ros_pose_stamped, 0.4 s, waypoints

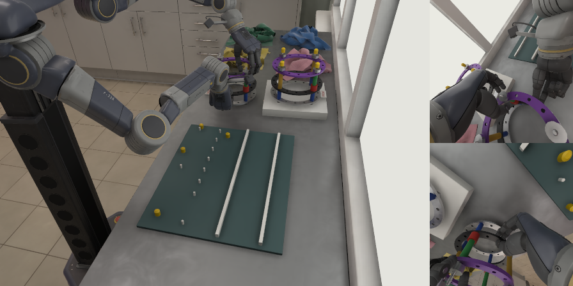R 495 211 52, 12 94 -31, -3 -30 -95, 0, tips 15 39 123, 23 54 125, 6 52 126, -10 43 56, -22 42 51. L 553 234 136, 1 0 -100, -75 66 -1, 35, tips 15 -22 124, 24 -72 126, 6 -71 125, -10 -40 66, -21 -40 59. Base. Camera 548 -823 641, -9 78 -62, 100 8 -4
right_pose: {position: {x: 0.4951, y: 0.2111, z: 0.0521}, orientation: {x: -0.807, y: 0.049, z: -0.037, w: 0.588}}
right_gripper: {position: 0.0000}
right_thumb: {thumb_x: 0.0146, thumb_y: 0.0392, thumb_z: 0.1234}
right_index: {index_x: 0.0230, index_y: 0.0535, index_z: 0.1252}
right_middle: {middle_x: 0.0060, middle_y: 0.0525, middle_z: 0.1257}
right_ring: {ring_x: -0.0100, ring_y: 0.0435, ring_z: 0.0556}
right_little: {little_x: -0.0220, little_y: 0.0417, little_z: 0.0506}
left_pose: {position: {x: 0.5533, y: 0.2340, z: 0.1362}, orientation: {x: -0.412, y: 0.911, z: -0.002, w: 0.002}}
left_gripper: {position: 0.0346}
left_thumb: {thumb_x: 0.0149, thumb_y: -0.0221, thumb_z: 0.1243}
left_index: {index_x: 0.0239, index_y: -0.0720, index_z: 0.1256}
left_middle: {middle_x: 0.0061, middle_y: -0.0714, middle_z: 0.1249}
left_ring: {ring_x: -0.0099, ring_y: -0.0401, ring_z: 0.0660}
left_little: {little_x: -0.0212, little_y: -0.0396, little_z: 0.0595}
base: {forward: 0.0000, left: 0.0000, turn_left: 0.000}

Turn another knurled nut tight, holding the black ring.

right_pose: {position: {x: 0.4953, y: 0.2112, z: 0.0523}, orientation: {x: -0.809, y: 0.052, z: -0.038, w: 0.585}}
right_thumb: {thumb_x: 0.0157, thumb_y: 0.0642, thumb_z: 0.1124}
right_index: {index_x: 0.0219, index_y: 0.0446, index_z: 0.1220}
right_middle: {middle_x: 0.0040, middle_y: 0.0281, middle_z: 0.1073}
right_ring: {ring_x: -0.0103, ring_y: 0.0429, ring_z: 0.0558}
right_little: {little_x: -0.0217, little_y: 0.0416, little_z: 0.0505}
left_pose: {position: {x: 0.5534, y: 0.2336, z: 0.1370}, orientation: {x: -0.412, y: 0.911, z: -0.003, w: 0.001}}
left_gripper: {position: 0.0256}
left_thumb: {thumb_x: 0.0149, thumb_y: -0.0271, thumb_z: 0.1243}
left_index: {index_x: 0.0239, index_y: -0.0659, index_z: 0.1256}
left_middle: {middle_x: 0.0061, middle_y: -0.0674, middle_z: 0.1249}
left_ring: {ring_x: -0.0100, ring_y: -0.0401, ring_z: 0.0660}
left_little: {little_x: -0.0216, little_y: -0.0397, little_z: 0.0590}
